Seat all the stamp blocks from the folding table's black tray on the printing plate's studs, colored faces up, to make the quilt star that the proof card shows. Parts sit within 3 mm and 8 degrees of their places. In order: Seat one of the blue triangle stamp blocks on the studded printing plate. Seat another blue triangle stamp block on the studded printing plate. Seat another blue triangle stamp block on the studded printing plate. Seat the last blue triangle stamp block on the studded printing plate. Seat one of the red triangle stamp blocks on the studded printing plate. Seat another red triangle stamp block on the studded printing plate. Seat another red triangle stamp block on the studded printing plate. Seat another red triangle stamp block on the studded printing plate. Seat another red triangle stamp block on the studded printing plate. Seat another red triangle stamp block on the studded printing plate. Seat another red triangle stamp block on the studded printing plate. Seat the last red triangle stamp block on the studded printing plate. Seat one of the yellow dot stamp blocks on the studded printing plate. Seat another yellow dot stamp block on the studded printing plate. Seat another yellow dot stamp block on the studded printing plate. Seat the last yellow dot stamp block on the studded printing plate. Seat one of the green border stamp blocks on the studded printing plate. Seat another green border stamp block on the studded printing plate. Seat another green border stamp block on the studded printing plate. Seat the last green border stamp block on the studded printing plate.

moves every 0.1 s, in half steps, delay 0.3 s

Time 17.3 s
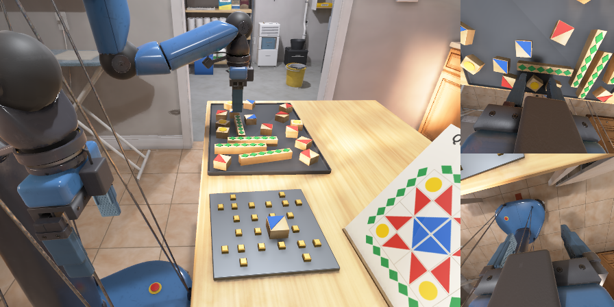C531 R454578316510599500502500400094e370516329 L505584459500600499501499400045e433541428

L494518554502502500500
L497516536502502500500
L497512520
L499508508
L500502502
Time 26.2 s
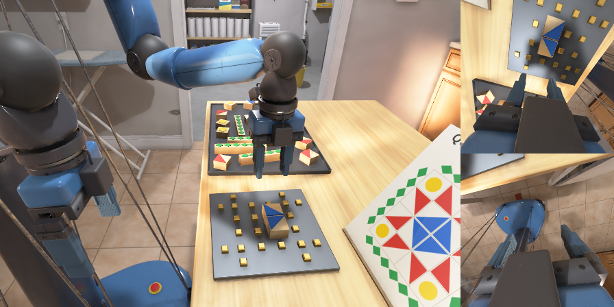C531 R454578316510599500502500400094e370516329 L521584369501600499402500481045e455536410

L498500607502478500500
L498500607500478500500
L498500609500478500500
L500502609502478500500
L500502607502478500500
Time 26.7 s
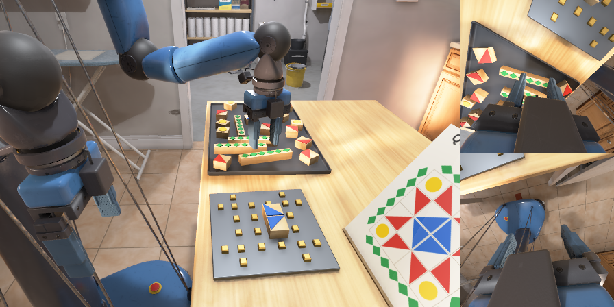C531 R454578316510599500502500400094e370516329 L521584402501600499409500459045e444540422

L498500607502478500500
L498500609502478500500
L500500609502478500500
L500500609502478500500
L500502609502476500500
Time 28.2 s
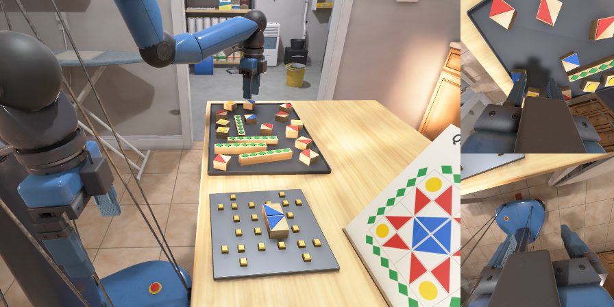C531 R454578316510599500502500400094e370516329 L519585489500600499452499412045e454536444

L501510518502488500500
L501506508
L500502502500498500500
hold
hold
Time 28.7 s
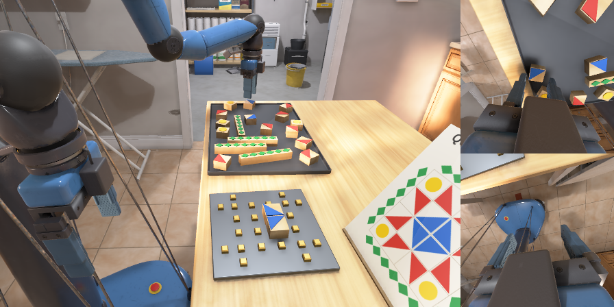C531 R454578316510599500502500400094e370516329 L519589497500600500464500407045e456535448

L500514498500502500500
L498528498500504498500
L498532500500504498500
L500532500
L502522500
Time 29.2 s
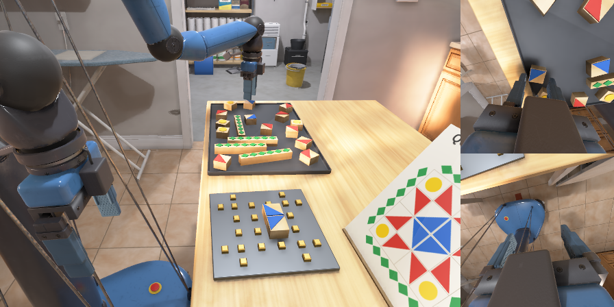C531 R454578316510599500502500400094e370516329 L519592497500600500463500407045e456535447

L500510500
L500504500
hold
hold
L500498500500500500477
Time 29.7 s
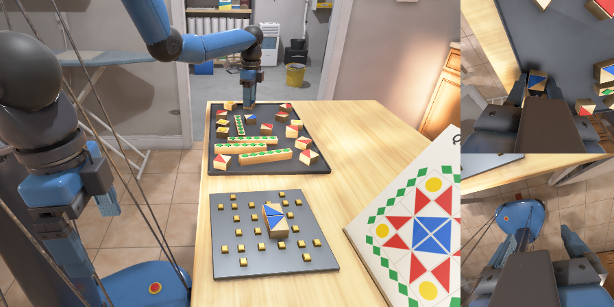C531 R454578316510599500502500400094e370516329 L519597497501600500463500407045e456535447

hold
hold
hold
hold
hold
hold
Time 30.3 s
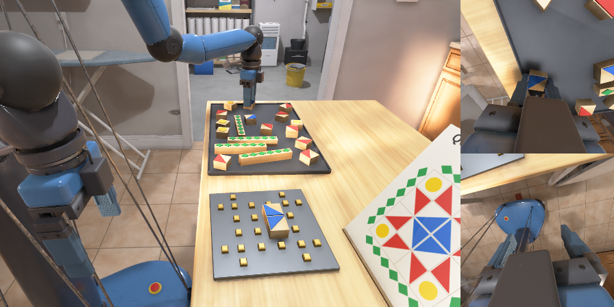C531 R454578316510599500502500400094e370516329 L519597497501600500463500407034e456535447

hold
L500486500
L500472498
L499458494
L498448488
L498452459500498500500
L496464429500494502500
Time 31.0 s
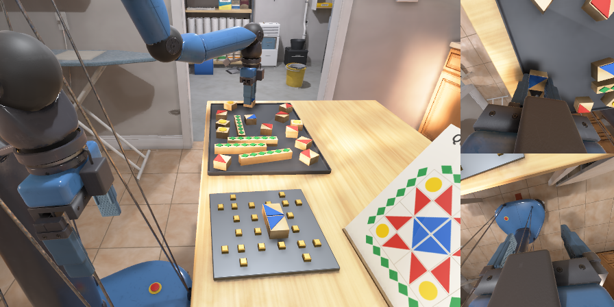C531 R454578316510599500502500400094e370516329 L519593497501600500463500407034e456535447

L496480406500492502500
L495492396500492500500
L494500392498492500500
L496502392498492500500
L496502392498492500500
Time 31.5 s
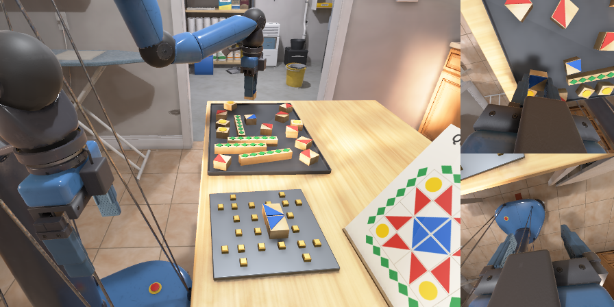C531 R454578316510599500502500400094e370516329 L518583480500600501467501406034e449538438

L496502392498490500500
L496500392498490502500
L496500390498492502500
L496502392498492500500
L496502392498492500500
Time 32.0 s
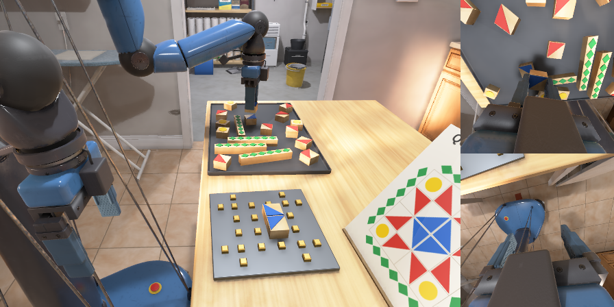C531 R454578316510599500502500400094e370516329 L517583450501600501475501403034e441540429

L496500392498492500500
L496500392498490500500
L496500390498490500500
L498500391498492500500
L498500393498492500500
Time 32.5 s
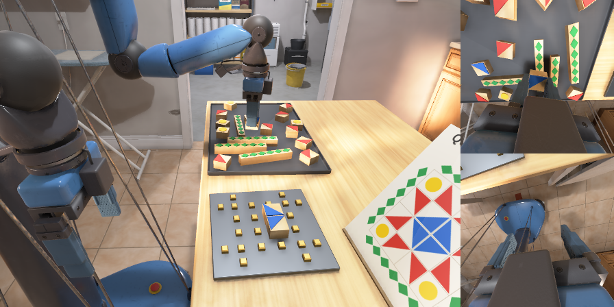C531 R454578316510599500502500400094e370516329 L516583424500600500481501402034e438541426

L496502392500492500500
L496502390500492500500
L496500390498490500500
L498498391498490500500
L498500393498492502500
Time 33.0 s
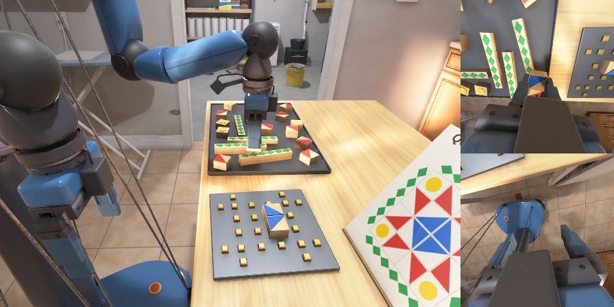C531 R454578316510599500502500400094e370516329 L515583391501600501491501400034e443540420

L496500392498492502500
L496502392498492500500
L497506400498492500500
L497510411498490500500
L498512429498490500500
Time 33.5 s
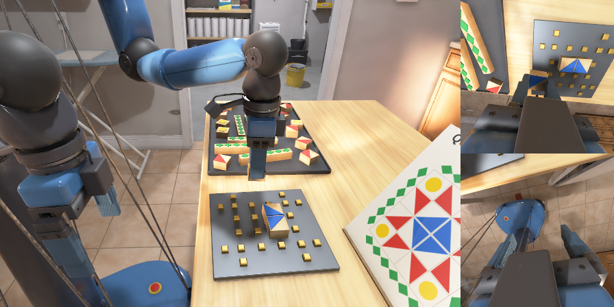C531 R454578316510599500502500400094e369516329 L514583362500600501499501400034e452536408

L500514447498492500500
L499514467500494500500
L499512482500494500500
L499506492
hold
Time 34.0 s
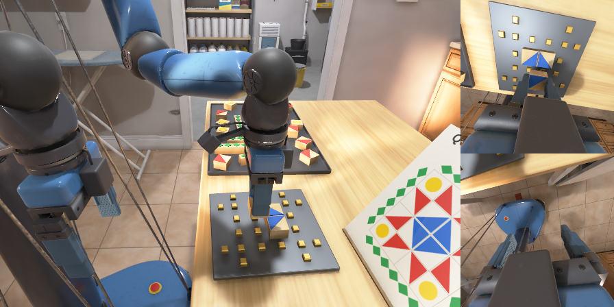C531 R454578316510599500502500400094e369516329 L513587342500600500507500400034e457532398

hold
L500512500
L500524500
L502524500
L504520501
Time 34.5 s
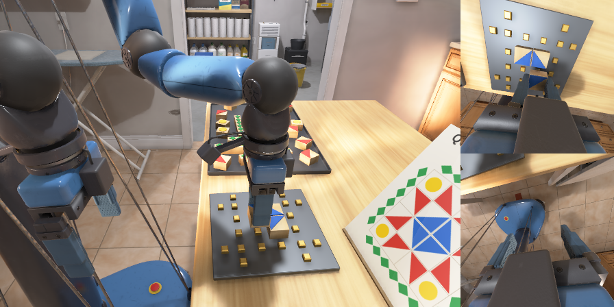C531 R454578316510599500502500400094e370516329 L513588340500600500509500400034e457532398

L504516501
L502512500
L500512500
L500516500500500498510
L502516500500500498508
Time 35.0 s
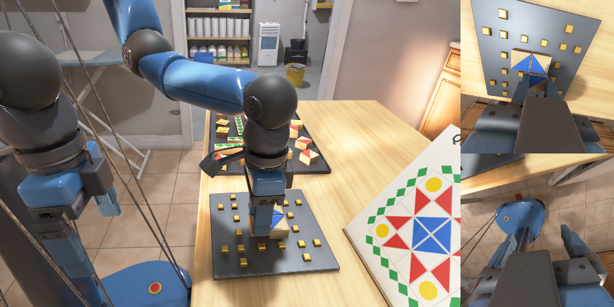C531 R454578316510599500502500400094e370516329 L514594340500600500509500400034e458532397

hold
hold
hold
hold
hold
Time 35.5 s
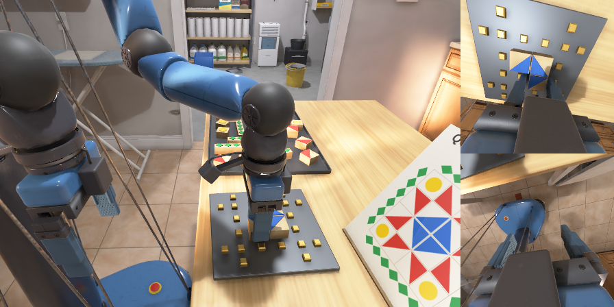C531 R454578316510599500502500400094e369516329 L513597341500600500509500400044e458532397

L498498502
hold
hold
hold
L500486500
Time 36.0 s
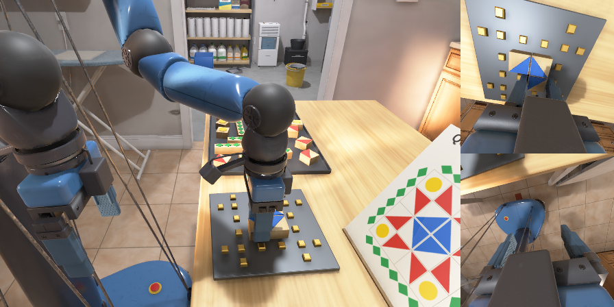C531 R454577316510599500502500400094e370516329 L514597340501600500509500400042e458532397

L500472502
L499458508
L499452518500500500503
L501456545
L503468575
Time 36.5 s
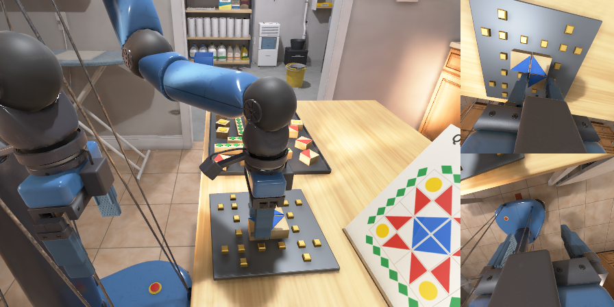C531 R454578316510599500502500400094e370516329 L514593341501600500509500400042e457532398

L504482596
L505494606500498502500
L504500610
L502502609
L502502607502498500500
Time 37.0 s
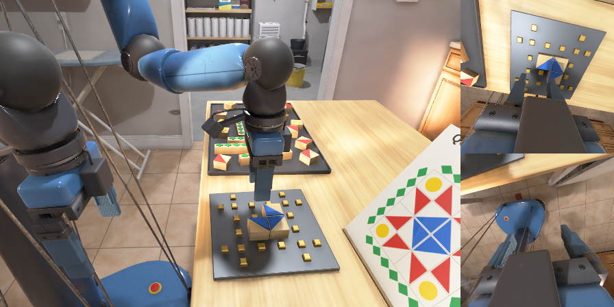C531 R454578316510599500502500400094e370516329 L514583358501600500509500400045e451537410

L504502608
L504500608
L504500608
L504502610502498500500
L504502610
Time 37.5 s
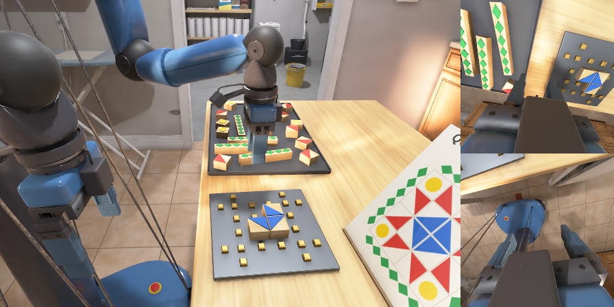C531 R454578316510599500502500400094e370516329 L515584388500600499511499401045e443540421

L506500608500498498500
L506500608
L504500608502498500500
L504502608
L506502610
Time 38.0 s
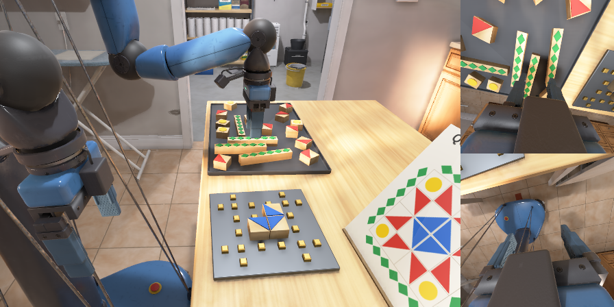C531 R454578316510599500502500400094e370516329 L516584415500600499512499401045e438541425

L506502608
L505506600502498500500
L505510590
L504516571
L502518553502498498500
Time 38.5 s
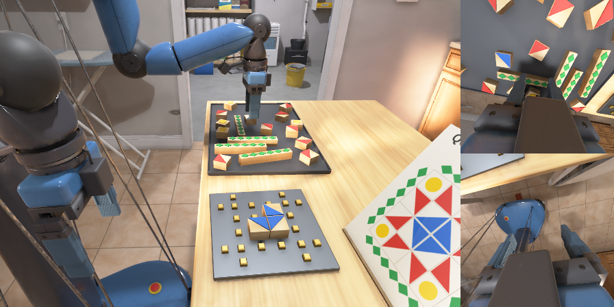C531 R454578316510599500502500400094e370516329 L517584447500600499513499401045e441540430

L503516533
L501512518
L501506508
hold
L500500500
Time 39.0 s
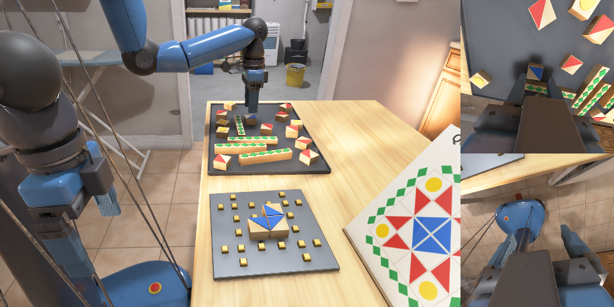C531 R454578316510599500502500400094e370516329 L518588462501600500515500401045e444540433

hold
L500502500
L500510500500500502500
L500520500
L502526500
L500528500
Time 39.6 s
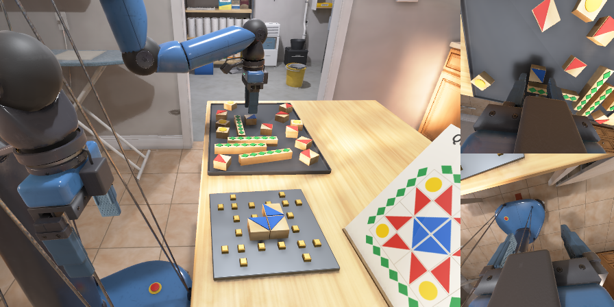C531 R454578316510599500502500400094e370516329 L518589463500600500515500401045e444540433

L500520500
L500510500
hold
hold
L500500500500500500477
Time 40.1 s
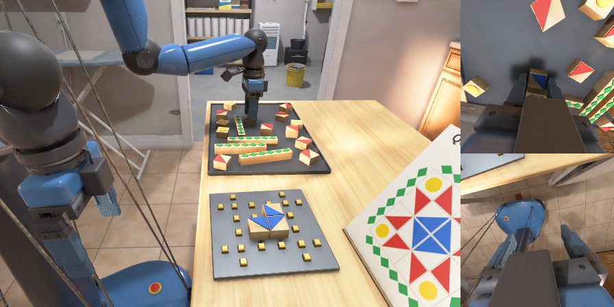C531 R454578316510599500502500400094e370516329 L518596463500600500515500401045e444540433

hold
hold
L500498500
hold
hold
hold
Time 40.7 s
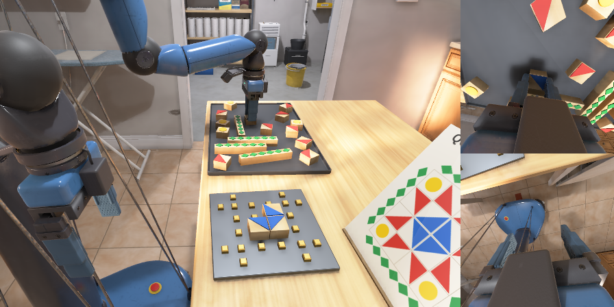C531 R454578316510599500502500400094e370516329 L518596463500600500515500401034e444540433

hold
L500486500
L500472498
L499456494
L498448486
L496452457
L495464426500502500500
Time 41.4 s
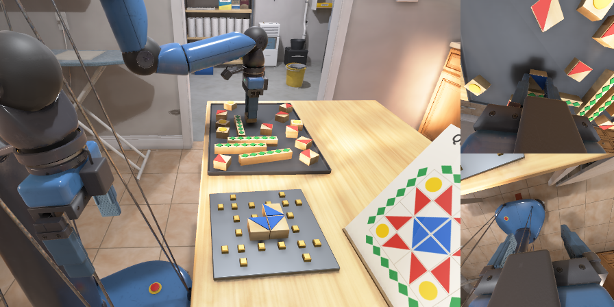C531 R454578316510599500502500400094e370516329 L518592463500600500515500401034e444540432

L494480404
L496494392
L494500388
L494500390498502500500
L494500390
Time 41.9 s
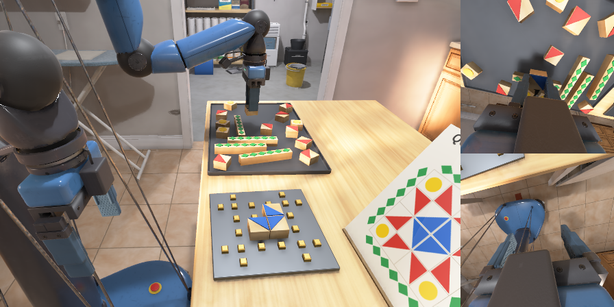C531 R454578316510599500502500400094e370516329 L517582445500600501514501401034e440541428

L494500390
L494500390
L494500388498502500500
L494500388
L494502388
